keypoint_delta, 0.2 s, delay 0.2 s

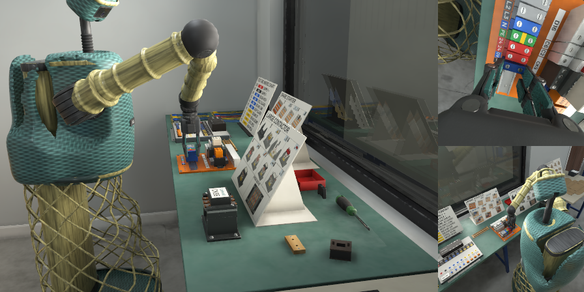R -133 499 1704, 0 100 1, 99 0 14, 36. Base. Camera 565, -1 27 96, 100 3 0

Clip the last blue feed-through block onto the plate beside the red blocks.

R500517502511501499490500496
